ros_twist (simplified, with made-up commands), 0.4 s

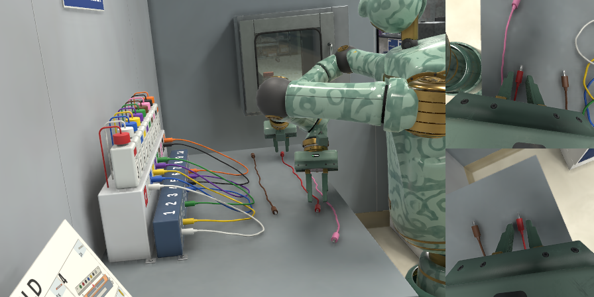R 495 -482 34, 6 -50 -86, -99 -13 0, 26. L 339 22 34, -2 50 -87, 100 4 0, 26. Base. Camera 246 1250 504, 25 -93 -25, -97 -24 -9

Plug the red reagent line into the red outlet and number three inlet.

right_twist: {linear: {x: 0.000, y: 0.001, z: -0.040}, angular: {x: 0.00, y: 0.00, z: 0.00}}
right_gripper: {position: 0.026}
left_twist: {linear: {x: -0.001, y: 0.000, z: -0.041}, angular: {x: 0.00, y: 0.00, z: 0.00}}
left_gripper: {position: 0.026}
cmd_vel: {linear: {x: 0.000, y: 0.000}, angular: {z: 0.000}}
